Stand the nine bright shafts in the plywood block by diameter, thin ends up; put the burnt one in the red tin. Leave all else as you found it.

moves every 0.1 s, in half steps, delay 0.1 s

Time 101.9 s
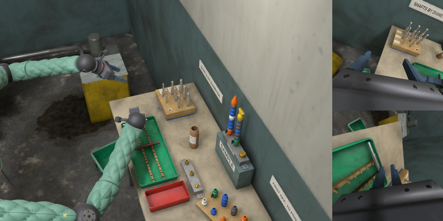C545 R457848587490564576481424562018e420817425 L440818633573561531542496409090e280818637

R495514510
R497512506 L497496497
R497508503
R497502500
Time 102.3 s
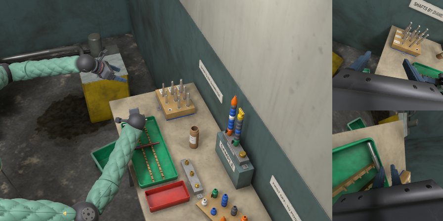C545 R457852589490564576481424561017e418819428 L440818633573561531542496409090e280818637

hold
R499498493
R499498490
R501498489
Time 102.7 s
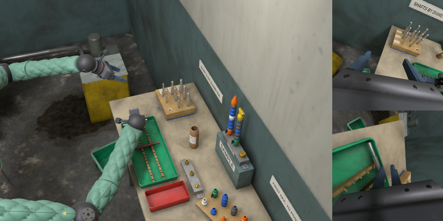C545 R457852588490564576481423561017e418819427 L440818633573561531542496409090e280818637

R501498489
R500494492
R498488491
R486488475
